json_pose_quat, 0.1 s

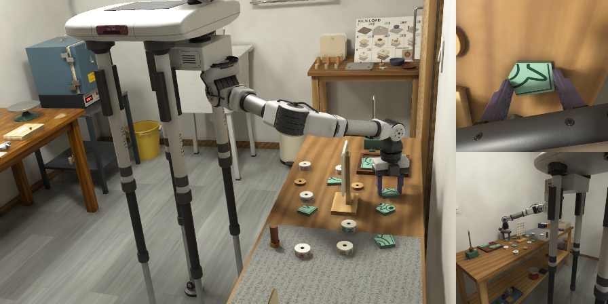R 806 88 19, 0 0 -100, 87 50 -1, 57. Base. Camera 1110 -1451 877, -47 78 -40, 87 48 -10
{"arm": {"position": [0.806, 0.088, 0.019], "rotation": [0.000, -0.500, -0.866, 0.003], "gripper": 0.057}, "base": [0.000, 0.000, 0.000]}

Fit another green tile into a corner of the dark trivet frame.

{"arm": {"position": [0.806, 0.088, 0.023], "rotation": [-0.001, -0.501, -0.866, 0.003], "gripper": 0.047}}
